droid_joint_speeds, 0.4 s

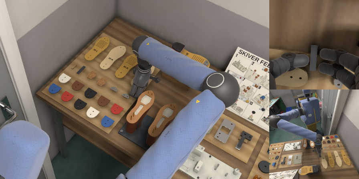R joints 116 28 -126 97 -65 20 -13, 815 -185 17, 0 -1 -100, -98 20 0, 19, tips 0 -21 159, 15 20 160, -15 20 160. Torso joints 501. Base. Camera -167 -329 1384, 58 10 -81, 28 -96 8

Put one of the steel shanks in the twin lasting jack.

[-0.01, 0.00, 0.00, 0.00, 0.01, -0.01, 0.00, 0.87, 0.000, 0.000, 0.000, 0.000, 0.000, 0.000, 0.000, 0.000, 0.000, 0.000, 0.000, 0.000, 0.000]
